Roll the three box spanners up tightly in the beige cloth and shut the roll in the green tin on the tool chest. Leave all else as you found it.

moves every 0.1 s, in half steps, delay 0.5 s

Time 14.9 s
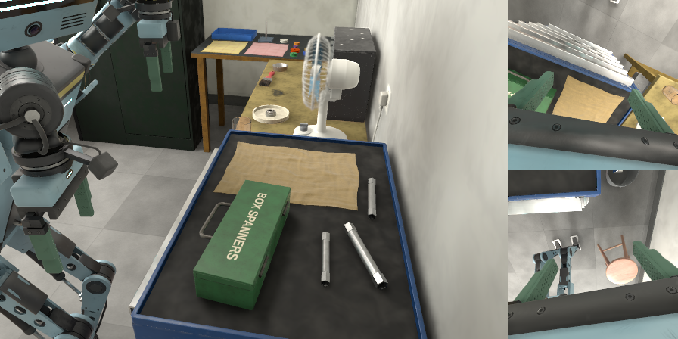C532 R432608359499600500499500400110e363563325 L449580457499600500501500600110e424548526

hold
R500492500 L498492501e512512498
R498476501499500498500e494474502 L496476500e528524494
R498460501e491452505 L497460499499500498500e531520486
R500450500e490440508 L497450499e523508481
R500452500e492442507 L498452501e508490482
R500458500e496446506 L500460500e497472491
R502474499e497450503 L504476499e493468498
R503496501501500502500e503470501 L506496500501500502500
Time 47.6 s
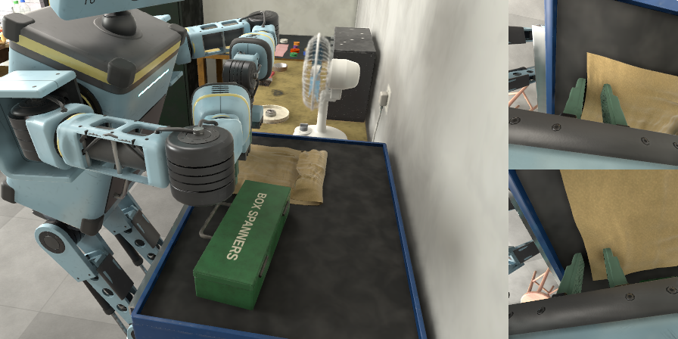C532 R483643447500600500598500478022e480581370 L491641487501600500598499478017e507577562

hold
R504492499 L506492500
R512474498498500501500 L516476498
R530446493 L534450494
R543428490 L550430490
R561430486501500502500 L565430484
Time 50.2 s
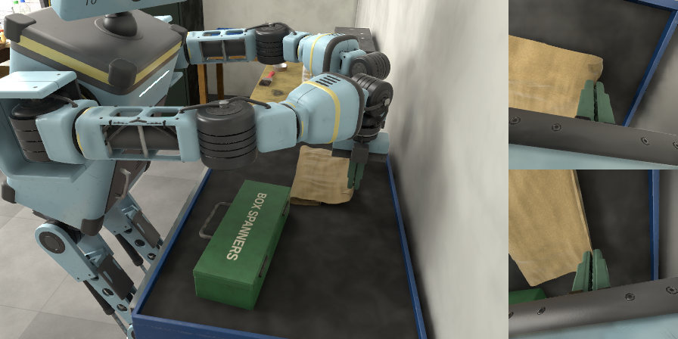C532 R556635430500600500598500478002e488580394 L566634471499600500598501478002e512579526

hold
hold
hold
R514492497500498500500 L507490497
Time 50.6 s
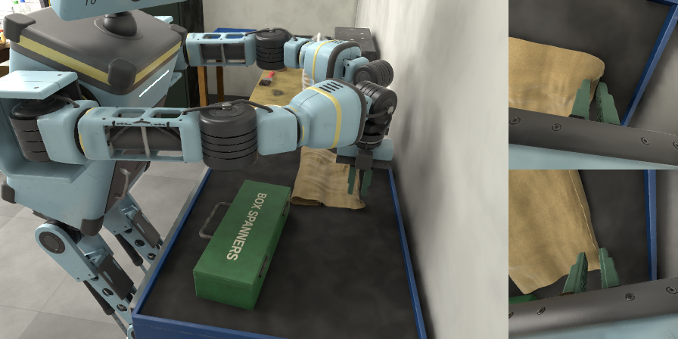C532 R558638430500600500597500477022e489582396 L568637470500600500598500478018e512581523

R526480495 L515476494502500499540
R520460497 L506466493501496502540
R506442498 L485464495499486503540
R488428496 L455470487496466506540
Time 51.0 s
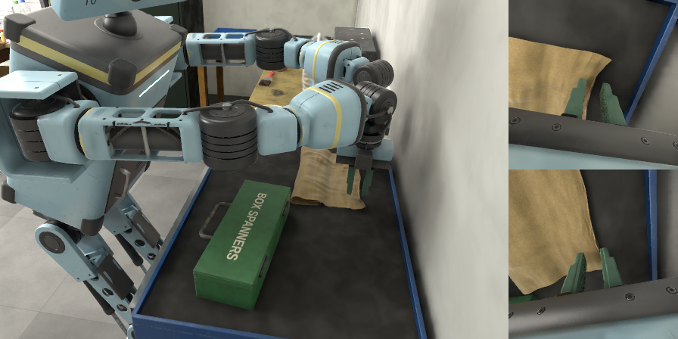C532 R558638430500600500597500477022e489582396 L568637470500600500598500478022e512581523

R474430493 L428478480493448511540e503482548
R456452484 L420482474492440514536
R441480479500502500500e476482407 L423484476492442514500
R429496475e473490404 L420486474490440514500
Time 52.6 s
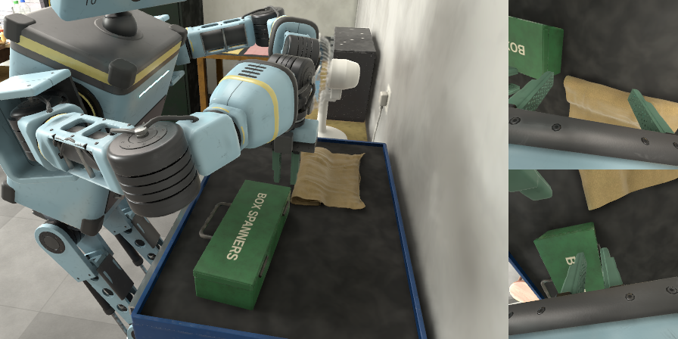C532 R512619414501600500597499475022e468572354 L515619450485593466521536591110e511571544

R447502484 L490526457488428564500e497538516
R474500493 L494524462488432560500
R490500497 L496518472493450543500
L496512482495470527500
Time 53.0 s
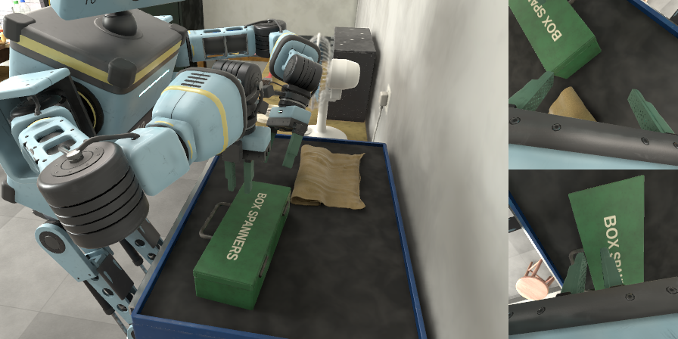C532 R490619406501600500596499473022e454572341 L510624440468577444450536579110e511579546

L499504492496486512500
hold
hold
R500504500 L499502496
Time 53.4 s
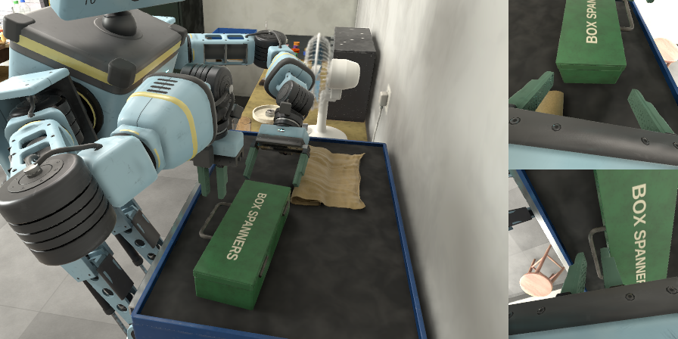C532 R480619403500600500596500472022e445574335 L508630431472557423408507538110e511588549

R500508500500502500500 L498504490
R499514498 L496510482501500497500
R497520497 L493514477501498497500
R496522495 L492518473
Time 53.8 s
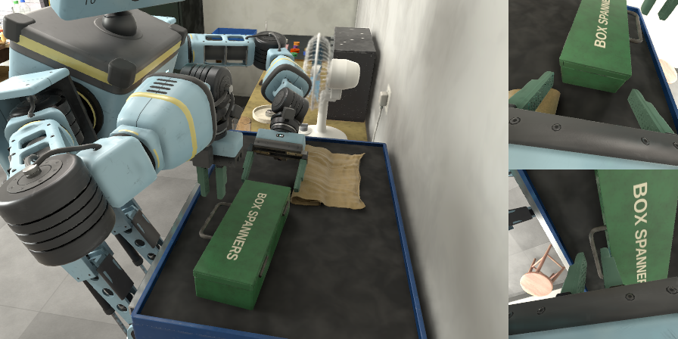C532 R480619403500600500596500472022e445574335 L508631430475553419404499529110e511589550

R497522497502502499500 L491520469
R497516499 L490522467
R499510498 L490520467
L493516475
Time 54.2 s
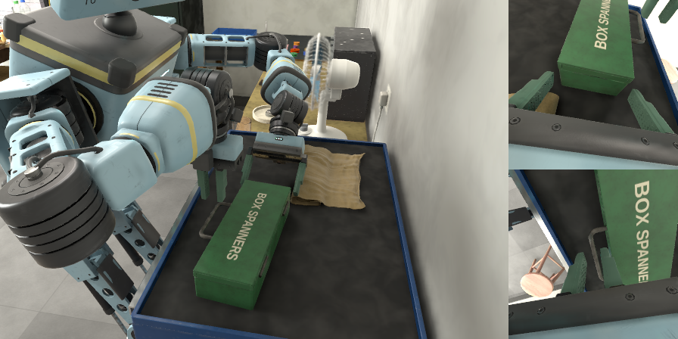C532 R479622403500600500596500471022e445574335 L507632427476554419404500529110e511589547

L497510486
L498504494
hold
hold
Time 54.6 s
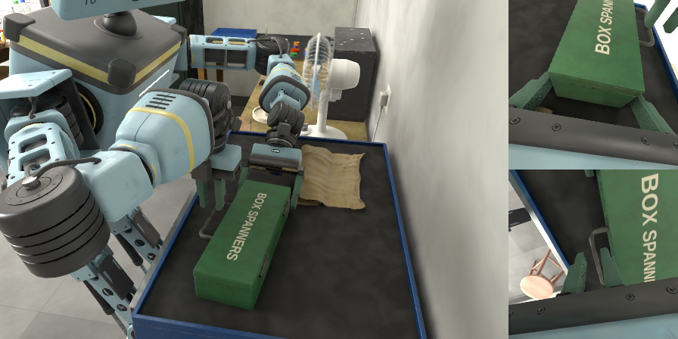C532 R479626402500600500595500470022e443577334 L505637420476554419404500528110e512590541

L500500500500500500460
L500500500500500500460
L500500500500500500460
L500500500500500500490
L500500500499500498490
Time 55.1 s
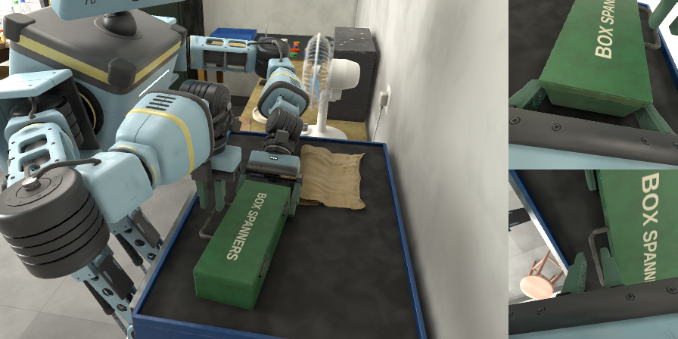C532 R479626402500600501595500470022e443577334 L504638417476554419404500528110e512592537

L500500500499500498490
hold
hold
hold
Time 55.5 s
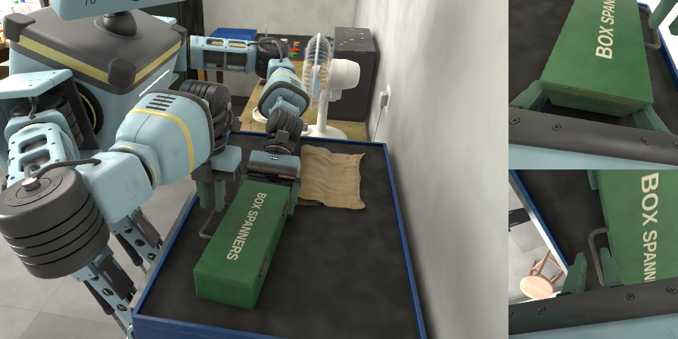C532 R479626402500600501595500470022e443577334 L504638417476554419404500528102e512592537

hold
R498506501e497494499
R499514503497498499500
R499524503
R500530504500498500500
R499524503500498500500
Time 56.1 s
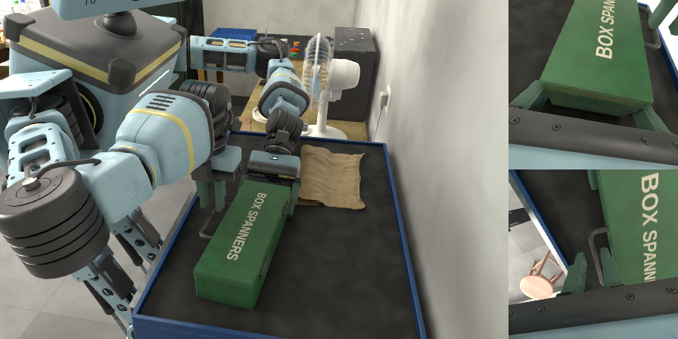C532 R479626402500600501595500470022e443577334 L504638417476554419404500528102e512592537

R501512502
hold
R500502500
R500502500500500500478
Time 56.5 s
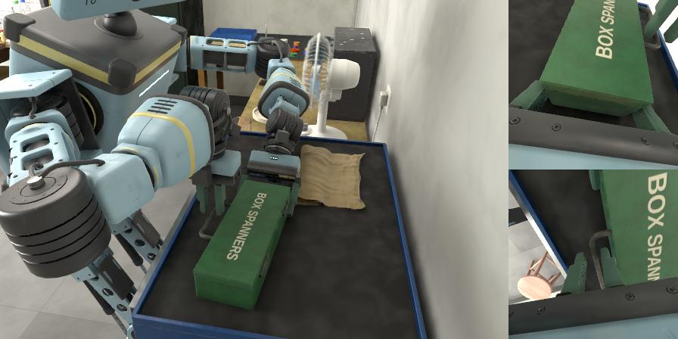C532 R478630403500600499596500471022e444577334 L504638417476554419404500528102e512592537

hold
hold
hold
hold
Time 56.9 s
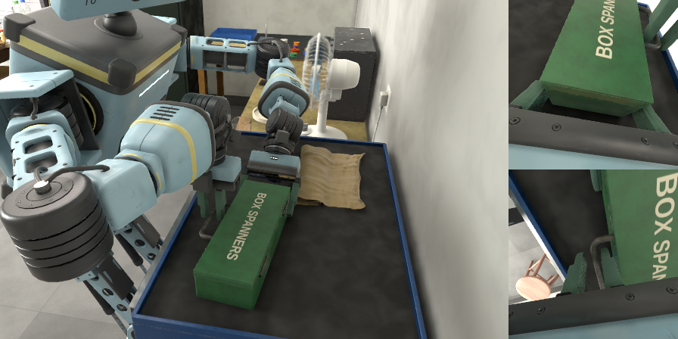C532 R479632403500600499596499472022e444579334 L504638417476554419404500528102e512592537

R497496499
R497492499 L504502500
R500486500 L504504500503498497500
R502480499499500498500 L507506502505498496500
R502474499 L507510502507498495500
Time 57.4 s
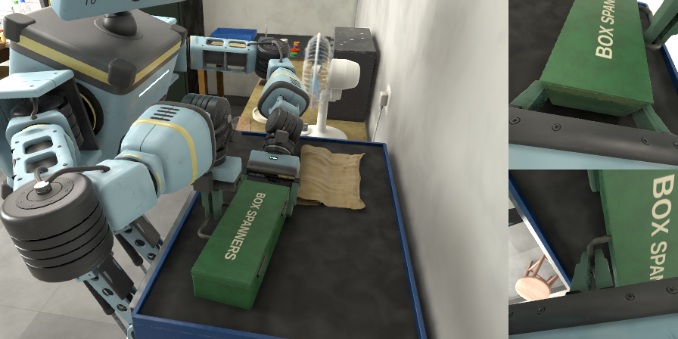C532 R479632403501600499596499472007e445579334 L504638417475554419404500529102e512592537

R502478499 L505508502507498497500
R502480499499500498500 L505508502507498495500
R500482500 L505508502507498495500
R500488500
R498492501
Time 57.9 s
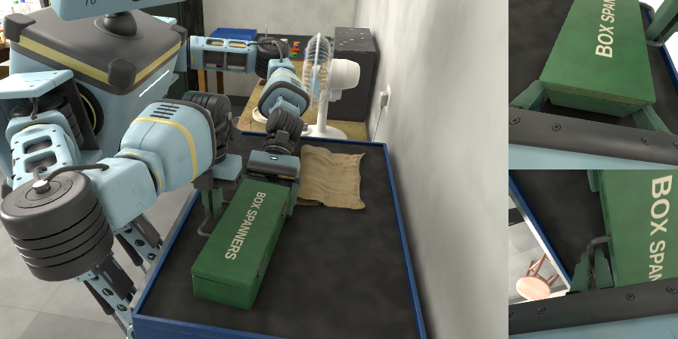C532 R479630403501600499596499472007e444578334 L504638417475554420404500529102e512592536

hold
hold
hold
R506480498500498500500
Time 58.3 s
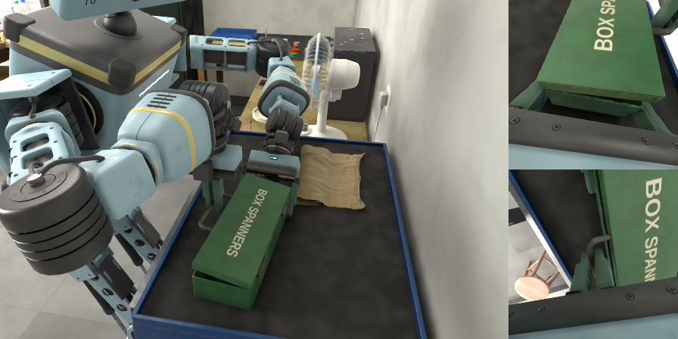C532 R480626403503600499596497472007e444576335 L504639417476556421404500529102e513590536

R516458496499498498500 L505508502504498499500
R533440490500498496500 L505508502501498497500
R546430487500498494500 L507506502
R561432481497500493500e513470512 L506506500499498498500
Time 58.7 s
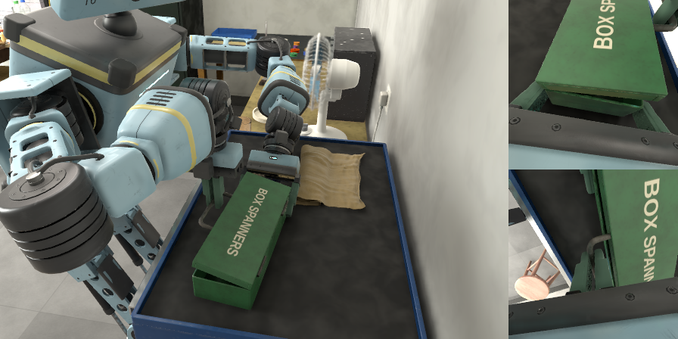C532 R480625403503600499596497472007e444576335 L504639417476556421404500529102e513590536

R573440479497500493500e516468515 L506504500497498499500
R583454477499500492500
R585468477498500490500 L504504500
R589482475497500491500
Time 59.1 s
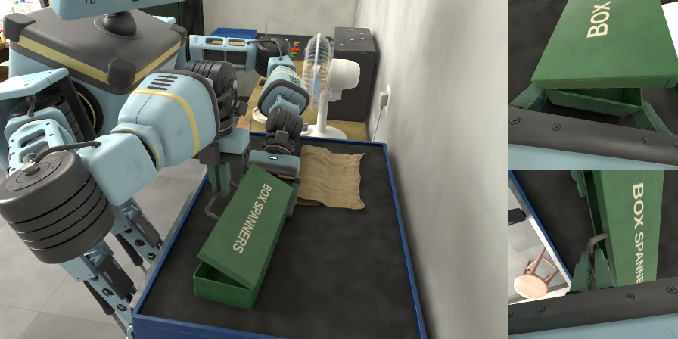C532 R485615401504600499596496473007e445573335 L504639417476556421404499529102e513590536

R585494477497500493500 L503504501497500499500
R568504483500500494500
R549506488500500494500
R526506495
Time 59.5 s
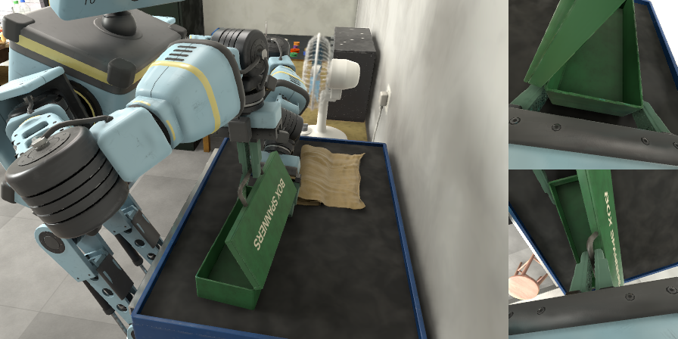C532 R501603397509600498596491473007e449567339 L504639417477556421404499528102e513590536

R508504499499500498519 L502504499497500499510
hold
hold
L500500500
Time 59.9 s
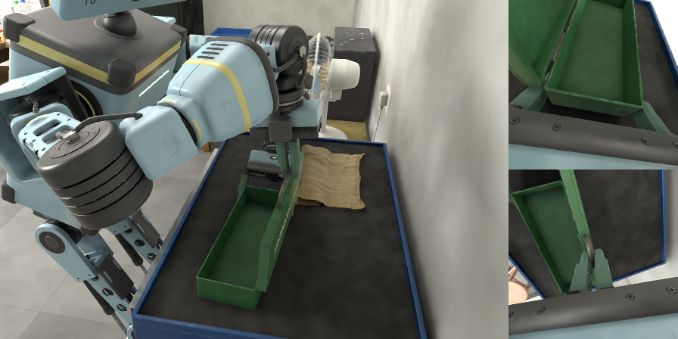C532 R517602392514599496595486473007e455567343 L504639417477556420404499527102e513590536

hold
hold
hold
R500486500 L503494507
